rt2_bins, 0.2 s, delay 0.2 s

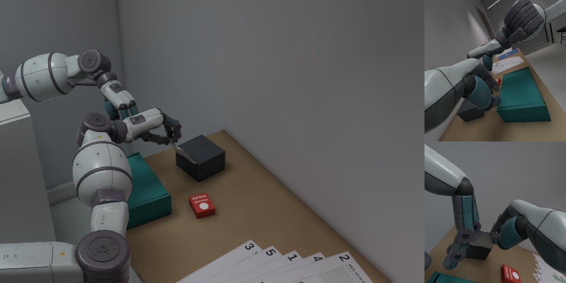R 917 5 170, 58 2 -81, 80 -15 58, 0, tips 22 50 152, 29 66 154, 6 74 154. L 835 108 150, -2 -41 -91, -24 89 -39, 15, tips 22 -40 153, 30 -75 155, 6 -76 154. Base. Camera 242 -1318 1235, 43 68 -59, 85 -53 0

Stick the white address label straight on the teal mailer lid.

0 87 125 129 127 91 126 255 129 131 127 128 127 127 128 127 127 128 128 128 128 128 128 223 128 128 128 128 128 128 128 128 128 128 128 128
